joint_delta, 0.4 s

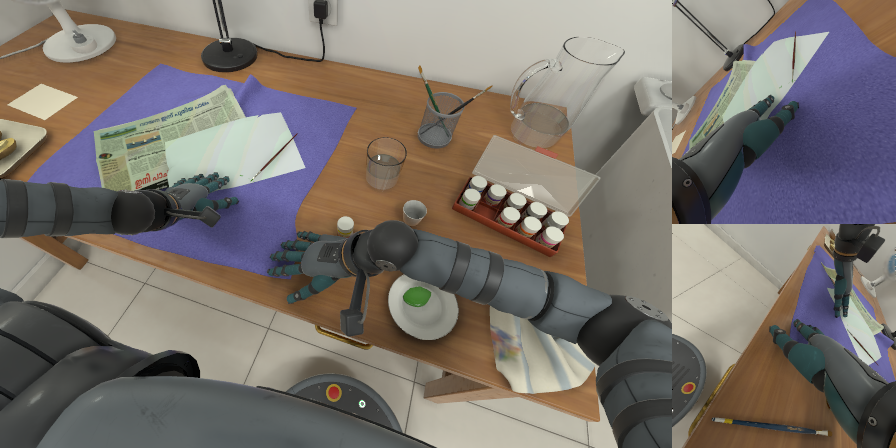R joints 56 16 -87 106 55 -59 0, 301 104 743, 2 -7 -100, 4 100 -7, 49, tips 69 88 87, 35 146 93, 5 157 96, -23 148 93, -49 124 82. L joints -23 98 -23 116 15 -33 95, 353 389 735, 0 3 -100, -97 -25 0, 49, tips 69 -88 87, 35 -146 93, 6 -158 97, -23 -148 93, -49 -124 82. Torso joints 654. Camera 117 23 1281, 50 17 -85, 32 -95 0

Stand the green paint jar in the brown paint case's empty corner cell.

R501494497495501494500498t500500500i500499501m503495507r500500500l500500500 L492505507493528503489497t499500500i500500500m494506507r500500500l500500500
